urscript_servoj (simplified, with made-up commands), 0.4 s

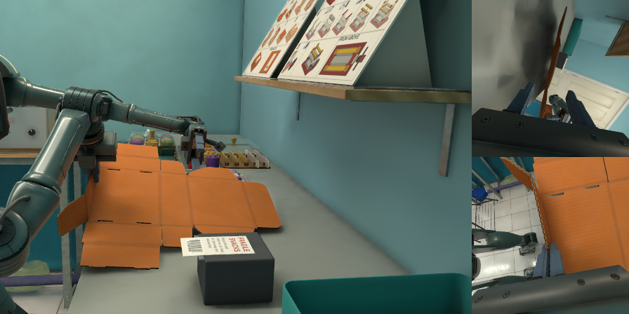R joints 42 29 -38 128 -104 95 -14, 342 -28 118, 1 59 -81, 100 -2 -1, 3. L joints 76 34 -87 40 -20 82 -5, 601 179 112, -1 -96 -29, 8 -29 95, 60. Torso joints 323. Base. Camera 460 -1040 361, 19 96 -19, 98 -19 4
right: servoj([0.7253, 0.5034, -0.6677, 2.2411, -1.8217, 1.6591, -0.2417])
right: rq_move(249)
left: servoj([1.3295, 0.6001, -1.5123, 0.7015, -0.3470, 1.4284, -0.0801])
left: rq_move(116)
set_torso([0.323])
set_base([0.000, 0.000, 0.0000])

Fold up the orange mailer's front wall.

right: servoj([0.7188, 0.5058, -0.6630, 2.2414, -1.8194, 1.6521, -0.2468])
right: rq_move(255)
left: servoj([1.3030, 0.5564, -1.5044, 0.7607, -0.3515, 1.3283, -0.0617])
left: rq_move(185)
set_base([0.000, 0.000, 0.0001])
